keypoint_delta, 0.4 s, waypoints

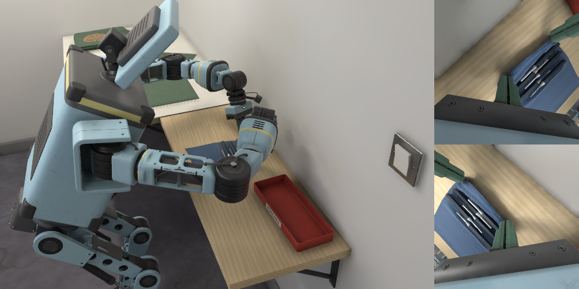R 97 891 1255, -7 94 33, 93 18 -31, 2. L 59 892 1402, 13 94 -33, -62 -18 -76, 2. Base. Camera 936, -3 55 83, 100 5 0

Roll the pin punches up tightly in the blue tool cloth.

R491499483487491517498490529 L485499509495492481511491478 B500500500
